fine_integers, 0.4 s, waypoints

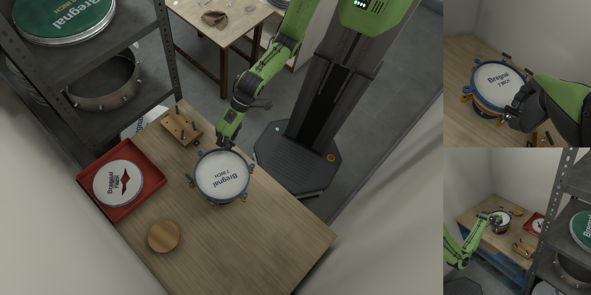R 500 -196 172, 6 2 -100, 99 -16 5, 22, tips 15 28 124, 24 65 126, 6 65 125, -10 40 64. Base. Camera 941 58 1116, -38 -25 -89, -55 84 0
49985,-19580,17243,23732,20259,865,2204,1544,2827,12431,2353,6529,12584,620,6533,12520,-993,4045,6436,0,0,0

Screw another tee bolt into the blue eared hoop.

49546,-22201,21138,24731,19382,74,2197,1555,2797,12435,2351,6539,12583,618,6543,12517,-992,4050,6570,-10,-1,0
